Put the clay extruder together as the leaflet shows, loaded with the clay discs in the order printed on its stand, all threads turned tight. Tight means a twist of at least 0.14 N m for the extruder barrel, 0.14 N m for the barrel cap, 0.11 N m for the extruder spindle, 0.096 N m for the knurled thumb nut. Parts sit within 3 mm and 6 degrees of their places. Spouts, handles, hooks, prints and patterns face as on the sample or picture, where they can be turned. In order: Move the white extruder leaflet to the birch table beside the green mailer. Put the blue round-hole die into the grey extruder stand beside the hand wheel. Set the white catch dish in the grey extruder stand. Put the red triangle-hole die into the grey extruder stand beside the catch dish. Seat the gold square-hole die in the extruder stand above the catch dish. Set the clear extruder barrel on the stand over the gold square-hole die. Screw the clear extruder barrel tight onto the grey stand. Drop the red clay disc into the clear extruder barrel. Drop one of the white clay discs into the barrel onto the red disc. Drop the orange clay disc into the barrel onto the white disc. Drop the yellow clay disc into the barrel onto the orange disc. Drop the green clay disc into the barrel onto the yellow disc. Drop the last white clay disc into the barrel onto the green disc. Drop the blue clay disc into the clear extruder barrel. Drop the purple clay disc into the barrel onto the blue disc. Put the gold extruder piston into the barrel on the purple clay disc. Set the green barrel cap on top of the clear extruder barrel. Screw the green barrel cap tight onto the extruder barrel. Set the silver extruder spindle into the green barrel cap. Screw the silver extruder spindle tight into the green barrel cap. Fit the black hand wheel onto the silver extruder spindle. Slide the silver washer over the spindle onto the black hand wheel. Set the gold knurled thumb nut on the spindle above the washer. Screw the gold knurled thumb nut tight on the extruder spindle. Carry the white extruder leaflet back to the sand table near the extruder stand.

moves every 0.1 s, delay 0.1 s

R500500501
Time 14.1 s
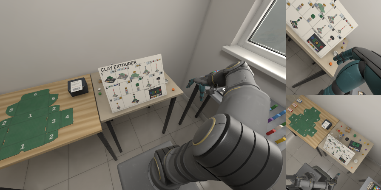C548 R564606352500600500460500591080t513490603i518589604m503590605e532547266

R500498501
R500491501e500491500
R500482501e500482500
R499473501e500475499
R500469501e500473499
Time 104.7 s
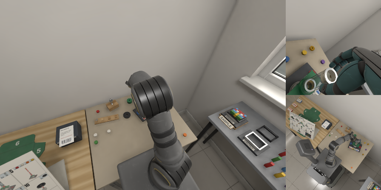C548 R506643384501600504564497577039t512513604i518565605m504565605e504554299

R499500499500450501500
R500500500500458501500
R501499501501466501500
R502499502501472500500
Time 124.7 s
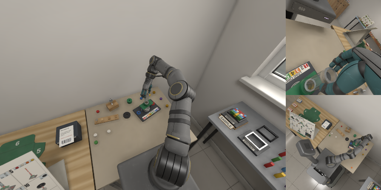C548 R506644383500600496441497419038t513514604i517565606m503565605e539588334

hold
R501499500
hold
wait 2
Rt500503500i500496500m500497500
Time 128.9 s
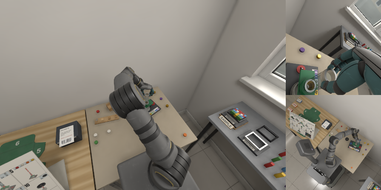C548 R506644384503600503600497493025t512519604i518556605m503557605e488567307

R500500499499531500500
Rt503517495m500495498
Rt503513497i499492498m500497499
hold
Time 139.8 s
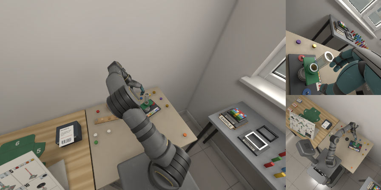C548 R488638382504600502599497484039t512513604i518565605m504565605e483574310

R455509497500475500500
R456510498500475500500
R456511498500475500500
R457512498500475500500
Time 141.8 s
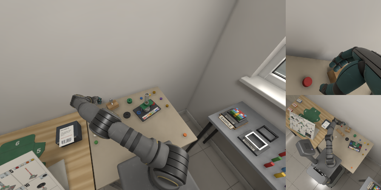C548 R416668378499600504529497596039t512513604i518565605m504565605e467593302

R496509500500498501500
hold
hold
hold
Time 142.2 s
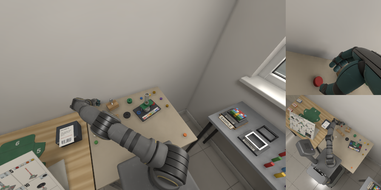C548 R413673378498600504525497597039t512513604i518565605m504565605e466598303

R501504500t501504500i499496500m500496500
R502510501i499497500m500498500
R502518501t501501500i500499500
R502523501t500503500i500498500m500499500
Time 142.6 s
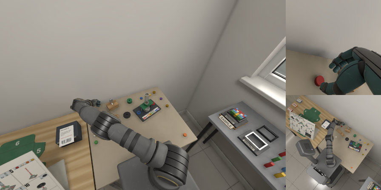C548 R413675378498600504525497597033t513516604i517562605m504563605e466598303

R501522500t501510499i500493499m500496499
R501518500t500501500i500499500m500499500
R501511500t500507499i500495499m500496499
Rt499496501i500502501m500500501
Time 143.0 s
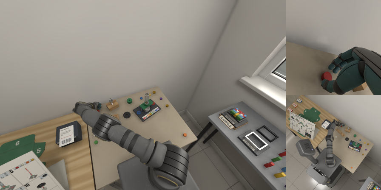C548 R414683378498600504525497597026t513521604i518559605m504561605e465603304

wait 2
Rt500498500m500501500
hold
R501499501t500506500i500494500m500494500
Rt500505500m500494500
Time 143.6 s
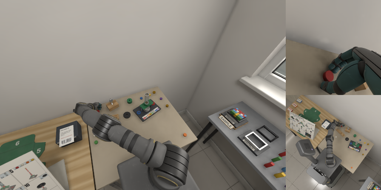C548 R414683378498600504525497597030t512518604i518560606m504561605e465604304

Rt500505500i500493500m500494500
Rt500504500i500493500m500494500
R501499501500499500500t500504500i500493500m500494500
Rt500499500i500499499m500494500
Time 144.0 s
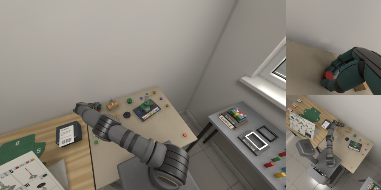C548 R414683378498600504525497597018t512523605i518553606m504554606e465604304

Rt501504499i500496498m500499499
Rt501509498i500494498m500499499
Rt501509498i500495499m500500499
hold
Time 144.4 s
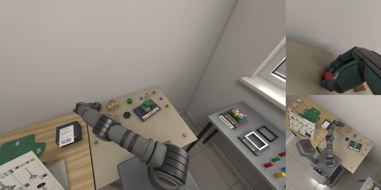C548 R414683378498600504524497597016t513522605i518551605m504551606e465604304

R502495500m500498499
R502486500
R506471500
R512456501500501500500i499494498
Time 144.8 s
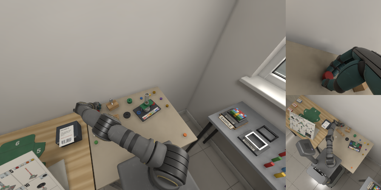C548 R414682378498600504524497597016t513523605i518552606m503552606e465603304

R523448502500503500500
R534446502500505500500
R544449503500506500500
R551454503500506499500
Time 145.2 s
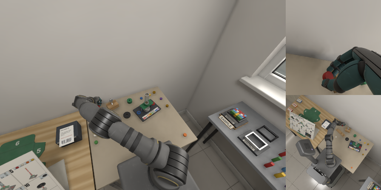C548 R420666379498600504527497596016t513523605i518551606m503552606e468588301

R556460503500506499500
R559465504499506499500
R562469504499507500500
R564473504499507500500
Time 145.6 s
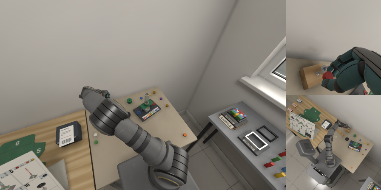C548 R438652380498600504533496594016t513523605i518551606m503552606e476572296

R565476504500507500500
R566479505500506499500
R566481505500506499500
R567484505500506499500
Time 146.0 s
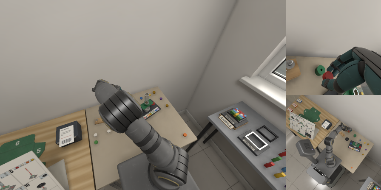C548 R460643381498600504540497591016t513523605i518551606m503552605e487561294

R567486504500507500500
R568488504500507500500
R567490504500506500500
R566493505499505499500
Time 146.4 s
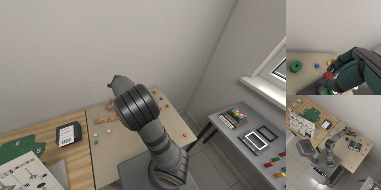C548 R482638382499600504547497588016t513523605i518551606m503552605e497554292

R557498504499504499500
R545502503
R529504502
hold
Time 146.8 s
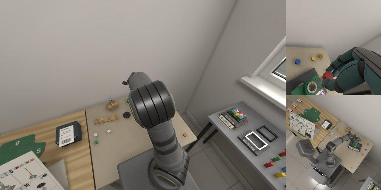C548 R502637383500600504552497586016t513523605i518551606m503552605e504551291

hold
hold
hold
hold
Rt499507498
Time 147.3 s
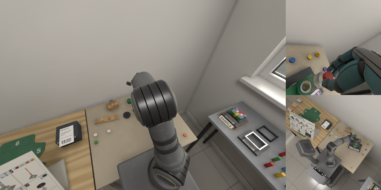C548 R506638384500600504552497585016t513523605i518551606m503552605e505551292

R500500501
hold
hold
R500502501
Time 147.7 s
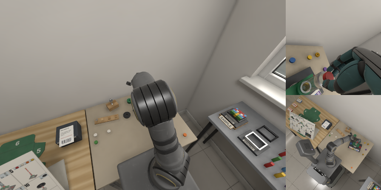C548 R506638384500600504552497585016t511523604i518551606m503552606e505551292

R500503502t502508499i500495499
R500504502
R501505501
R501505501500504500500
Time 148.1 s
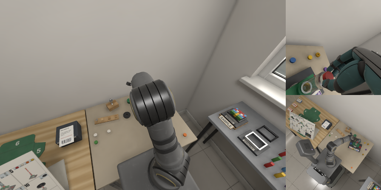C548 R506639384500600504552497586016t512523605i518551606m503552606e504552292

R501505501501508500500
R500503501501515500500
R500502500500519500500
R501502500500522500500
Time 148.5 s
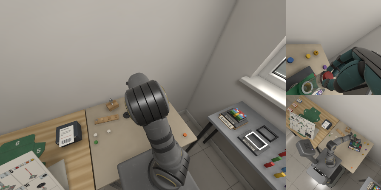C548 R506640384500600504561496579016t512523605i518551606m503552606e501553293

R501502500500522500500
R501502501500517500500
R501502501500510500500
hold
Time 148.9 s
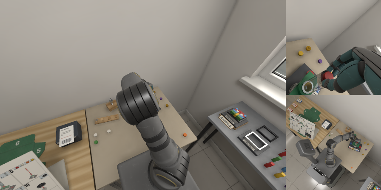C548 R506641384501600504577496563016t512523605i518551606m503552605e496556296

hold
hold
Rt502506499i500496499
Rt501502500i500499500m500499500
Rt500499500i500501500m500501500
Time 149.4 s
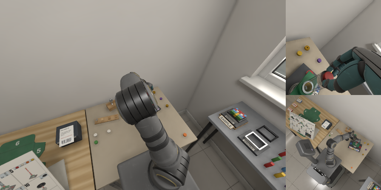C548 R506641384501600504579496561016t511523605i518551606m503552605e495556296

Rt500499500i500501500m500502500
Rt500498500i500502500m500503500
Rt500497500i500503500m500503500
Rt500494499i500507499m500507500
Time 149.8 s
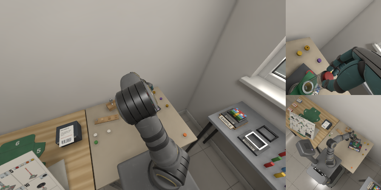C548 R506641384501600504579496561018t511522605i518553606m503553605e495556296

Rt501492499i500508499m500507500
Rt501492500
R500500500500499500500t501496500
Rt501502500i500501500
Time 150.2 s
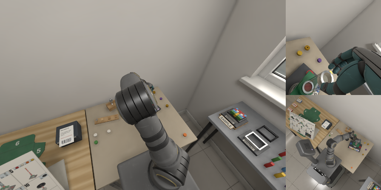C548 R506641384501600504579496562033t512515604i518560605m503560605e495557296

Rt500504500
R499496499
R495490497t500502500
R485488491500499500500
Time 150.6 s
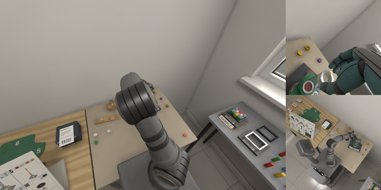C548 R506641384501600504578496562032t512517604i518561605m503561605e496556296

R470490482500498500500
R458497474500496500500
R450505469500495500500
R447512467499494500500
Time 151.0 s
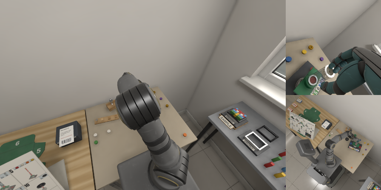C548 R497638379501600505577496564031t512517604i518561605m503561605e496554291

R446516467499493500500
R446519467499493500500
R447521467500493501500
R448522467500493501500
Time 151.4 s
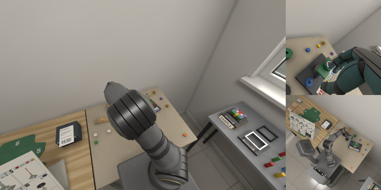C548 R479643368501600504572496569031t513517604i518561605m503561605e492555287

R448523467500493501500
R448524468500493500500
R448525468500493500500
R449526468499493500500
